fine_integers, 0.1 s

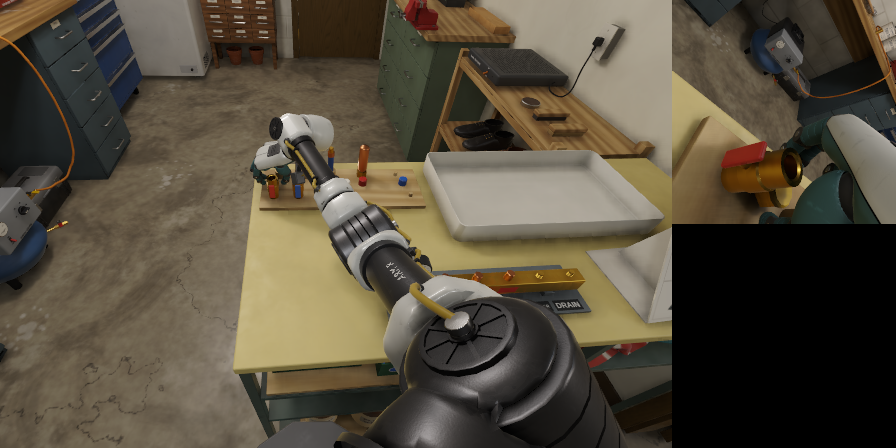R 631 -510 36, 24 -25 -94, 81 58 5, 38, tips 15 20 124, 23 73 126, 6 74 126, -10 40 66, -21 40 59. Base. Head -50 44. Camera 77 -68 605, 41 -55 -73, -76 -64 5
63093,-51019,3574,12943,24896,-1587,3839,1454,1997,12413,2334,7301,12556,618,7372,12554,-968,4048,6615,-2110,3961,5912,0,0,0,-8734,7667

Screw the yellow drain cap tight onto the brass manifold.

63050,-51032,3556,12929,24882,-1601,3630,1461,2195,12412,2333,7053,12554,616,7117,12555,-970,4048,6619,-2175,3970,5856,8,4,1,-8716,7668
